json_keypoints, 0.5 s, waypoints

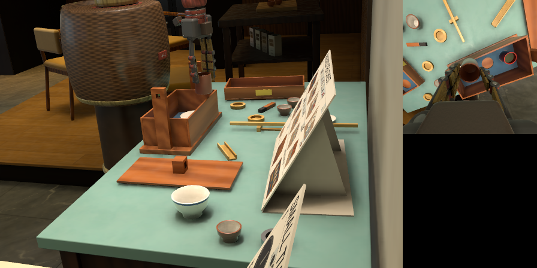R 437 -170 962, 1 1 -100, -25 -97 -2, 52. Base. Camera 1074 -1478 1313, -42 84 -35, 90 42 -9
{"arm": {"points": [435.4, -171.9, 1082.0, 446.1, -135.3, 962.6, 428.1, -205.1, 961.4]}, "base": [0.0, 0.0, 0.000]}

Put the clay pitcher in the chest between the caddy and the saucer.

{"arm": {"points": [391.7, -249.5, 1081.9, 404.7, -219.0, 962.1, 381.7, -279.3, 961.6]}, "base": [0.0, 0.2, 0.000]}
